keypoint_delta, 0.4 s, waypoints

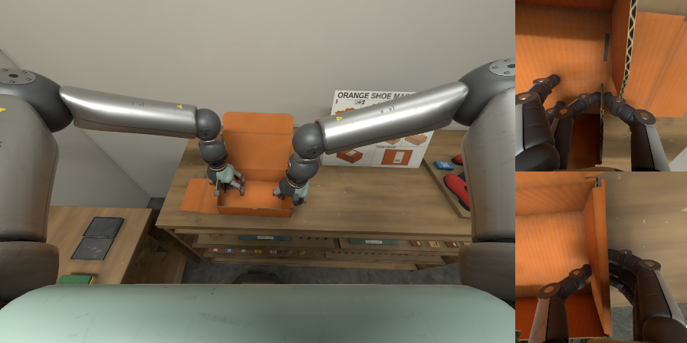R 114 562 308, 1 99 15, 100 0 -5, 18, tips 0 -21 143, 23 15 145, 0 14 145, -23 14 145. L -125 575 360, 0 100 5, -100 0 5, 0, tips 0 11 143, 23 -67 146, 0 -7 146, -23 -65 147. Base. Head 0 53. Camera 595, 0 80 61, 100 0 0

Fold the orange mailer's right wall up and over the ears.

R504507501517501497488500498t500520493i500491497m500490497r500493497 L499510500497500499497500499t500499500i500508503m500503499r500500500 B500500500
